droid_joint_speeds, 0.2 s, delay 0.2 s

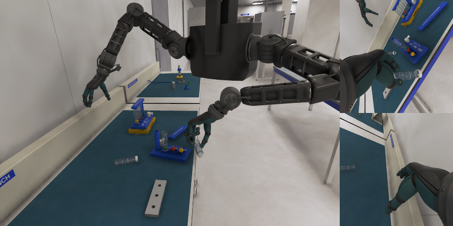R joints -17 132 -11 116 82 -16 51, 505 -427 237, 0 0 -100, 100 0 0, 96, tips 15 -12 123, 21 106 124, 4 106 125, -13 107 122. L joints 62 62 -84 126 62 -42 -18, 436 117 136, 31 3 -95, -16 99 -2, 23, tips 16 -26 124, 24 -63 126, 7 -65 125, -10 -43 56. Torso joints 486. Base. Camera 1025 481 555, -71 -59 -38, -63 78 -5

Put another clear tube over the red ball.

[0.00, 0.00, 0.00, 0.00, 0.00, 0.00, 0.00, 0.00, 0.000, 0.000, 0.000, 0.000, 0.000, 0.000, 0.000, 0.000, 0.000, 0.000, 0.000, 0.000, 0.07, -0.18, -0.16, -0.07, 0.54, 0.37, -1.45, 0.91, 0.000, 0.000, 0.000, 0.000, 0.000, 0.000, 0.000, 0.000, 0.000, 0.000, 0.000, 0.000, 0.000, 0.000, 0.000, 0.00]
